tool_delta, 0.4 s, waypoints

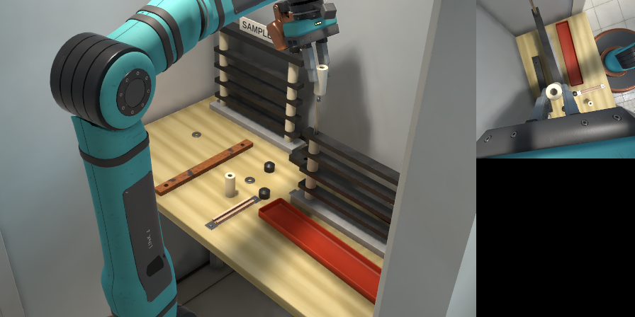R 174 598 1170, 22 93 -28, -79 0 -61, 24. Camera 945, 0 57 82, 100 0 0

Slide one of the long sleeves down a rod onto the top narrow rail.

R484501539500500500476
